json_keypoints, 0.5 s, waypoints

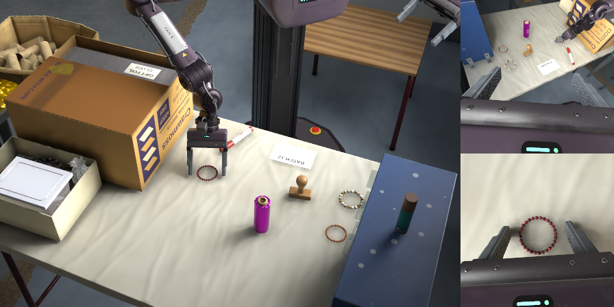R 430 -474 766, 46 -21 -86, -40 -92 0, 84. L 494 95 1138, 16 -82 -55, -97 -23 6, 110. Camera 1508 -808 1958, -66 25 -71, 36 93 -1
{"right": {"points": [374.2, -449.5, 869.1, 450.8, -426.6, 765.7, 409.2, -521.9, 766.0]}, "left": {"points": [475.5, 194.2, 1203.5, 431.2, 80.6, 1142.2, 557.5, 110.1, 1133.9]}}

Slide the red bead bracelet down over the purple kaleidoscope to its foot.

{"right": {"points": [373.5, -449.5, 869.2, 443.8, -441.3, 765.8, 415.0, -507.3, 766.0]}, "left": {"points": [475.4, 194.2, 1203.4, 431.0, 80.6, 1142.2, 557.4, 110.1, 1134.0]}}
